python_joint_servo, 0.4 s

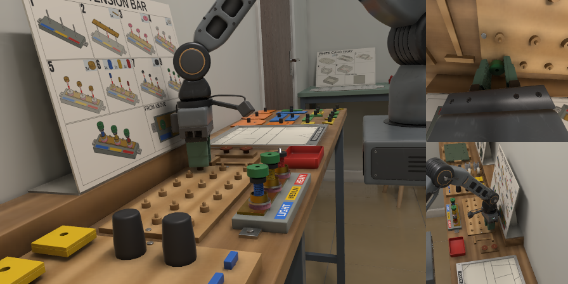R joints -26 39 100 0 41 12, 483 211 23, -1 0 -100, -24 97 0, 27. Torso joints 483. Camera 182 906 202, 36 -91 -19, -93 -35 -8
arm.servo_j([-0.460, 0.677, 1.745, 0.009, 0.723, 0.210])
arm.gripper.move(0.027)
torso.move(0.483)

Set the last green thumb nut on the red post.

arm.servo_j([-0.463, 0.638, 1.750, 0.008, 0.757, 0.187])
arm.gripper.move(0.022)
